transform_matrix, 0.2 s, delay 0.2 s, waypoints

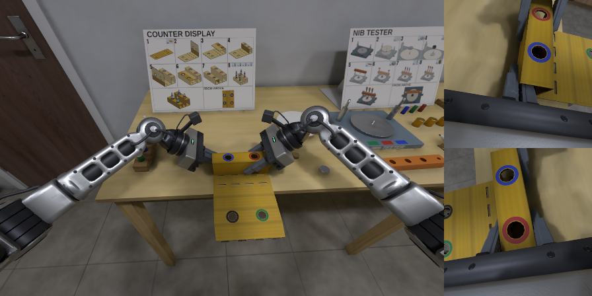R 460 -72 806, -4 71 -70, 100 6 1, 39. L 474 4 804, 5 -82 -57, -100 -6 -1, 2. Base. Head 0 45. Camera 121 0 1206, 71 0 -70, 0 -100 0
right matrix: -0.043 0.998 -0.035 0.460 0.702 0.055 0.710 -0.072 0.711 0.006 -0.703 0.806; gripper: 0.039
left matrix: 0.024 -0.998 0.052 0.474 -0.574 -0.056 -0.817 0.004 0.818 -0.010 -0.574 0.804; gripper: 0.002
base: 0.000 0.000 0.000
head: 0.001 0.780

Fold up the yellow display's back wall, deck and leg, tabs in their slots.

right matrix: -0.042 0.998 -0.037 0.459 0.705 0.056 0.707 -0.072 0.708 0.003 -0.706 0.800; gripper: 0.053
left matrix: 0.031 -0.999 0.045 0.474 -0.574 -0.055 -0.817 0.004 0.818 -0.001 -0.575 0.802; gripper: 0.000
